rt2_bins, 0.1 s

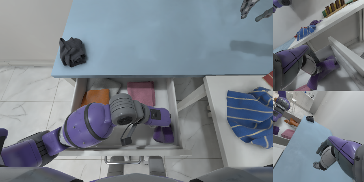R 523 -384 987, 3 6 -100, 34 94 7, 30, tips 15 24 124, 21 70 126, 4 69 125, -13 70 122. L 196 -93 757, -8 -14 -99, -5 99 -14, 5, tips 13 -37 124, 19 -58 125, 4 -57 126, -12 -51 122. Base. Head 0 69. Camera 153 0 1251, 36 0 -93, 0 -100 0

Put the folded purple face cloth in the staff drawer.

0 128 128 128 128 128 128 176 128 128 128 128 128 128 128 128 128 128 128 128 128 130 124 131 129 128 255 128 128 128 128 128 128 128 128 128 128 128 128 128 128 128 128 128
